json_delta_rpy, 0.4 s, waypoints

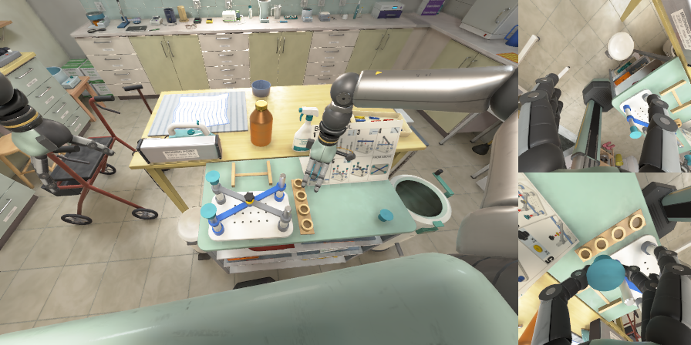R 494 -285 220, -7 3 -100, -83 55 8, 28, tips 0 -24 143, 23 78 145, 0 22 145, -23 77 145. L 517 429 365, -1 0 -100, 65 -76 -1, 126, tips 0 76 145, 23 -74 147, 0 -74 147, -23 -74 147. Base. Camera 128 -11 760, 59 -10 -80, -16 -99 0

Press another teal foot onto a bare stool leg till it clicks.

{"right": {"position": {"x": 13.0, "y": 92.8, "z": 25.4}, "rotation": {"roll": 0.9, "pitch": 1.6, "yaw": 0.0}, "grip": 0.11, "thumb": {"thumb_x": 0.0, "thumb_y": 26.9, "thumb_z": -11.6}, "index": {"index_x": 0.0, "index_y": 0.4, "index_z": -0.2}, "middle": {"middle_x": 0.0, "middle_y": -42.3, "middle_z": -23.0}, "ring": {"ring_x": 0.0, "ring_y": 0.1, "ring_z": -0.1}}, "left": {"position": {"x": -0.2, "y": 0.3, "z": 0.1}, "rotation": {"roll": -0.1, "pitch": 0.0, "yaw": 0.0}}, "base": {"forward": -0.1, "left": -0.1, "turn_left": 0.0}}
